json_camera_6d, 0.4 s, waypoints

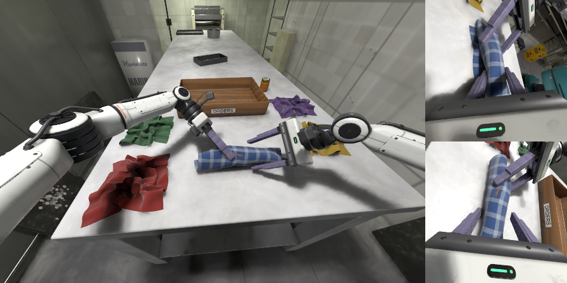R 147 46 507, -63 30 71, -7 -94 33, 86. L 57 46 502, 66 75 6, 5 3 -100, 50. Base. Head 0 45. Camera 431, 0 -71 -71
{"right": {"position": [0.147, 0.046, 0.507], "rotation": [-0.770, -0.161, -0.618, -0.070, -0.941, 0.332], "gripper": 0.086}, "left": {"position": [0.057, 0.046, 0.502], "rotation": [0.752, -0.658, 0.022, 0.055, 0.029, -0.998], "gripper": 0.050}, "base": [0.000, 0.000, 0.000], "head": [-0.001, 0.783]}

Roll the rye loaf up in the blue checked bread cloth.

{"right": {"position": [0.146, 0.051, 0.506], "rotation": [-0.770, -0.160, -0.617, -0.070, -0.941, 0.332], "gripper": 0.074}, "left": {"position": [0.057, 0.046, 0.502], "rotation": [0.753, -0.658, 0.023, 0.055, 0.028, -0.998], "gripper": 0.043}, "base": [0.000, 0.000, 0.000], "head": [-0.003, 0.783]}
